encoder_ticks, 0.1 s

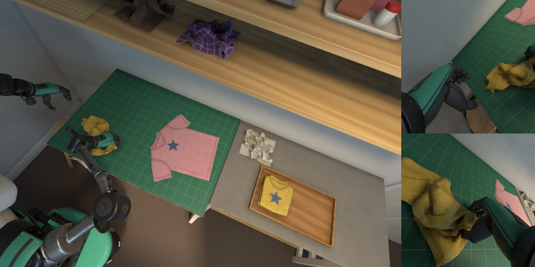R joints 139 39 -109 111 72 -80 92, 591 -110 18, 0 1 -100, 95 -31 -1, 41, tips 15 21 124, 21 76 125, 4 77 125, -13 76 122, -27 77 109. L joints 135 41 -83 90 88 -81 36, 630 122 185, 0 -2 -100, -97 26 0, 60, tips 15 -9 124, 21 -84 125, 4 -84 125, -13 -85 122, -28 -87 109. Torso joints 80. Base. Camera 325 -625 1007, 48 9 -87, 39 -91 12
3626,2491,807,3313,2867,1136,3090,41,15,21,124,21,76,125,4,77,125,-13,76,122,-27,77,109,3590,2516,1099,3067,3044,1122,2457,60,15,-9,124,21,-84,125,4,-84,125,-13,-85,122,-28,-87,109,80,0,0,2048

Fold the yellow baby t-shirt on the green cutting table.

3626,2491,806,3320,2863,1134,3097,0,19,57,111,20,58,121,4,67,122,-13,72,122,-27,75,109,3590,2515,1100,3066,3044,1122,2456,60,15,-9,124,21,-84,125,4,-85,125,-13,-85,122,-28,-87,109,80,0,0,2048
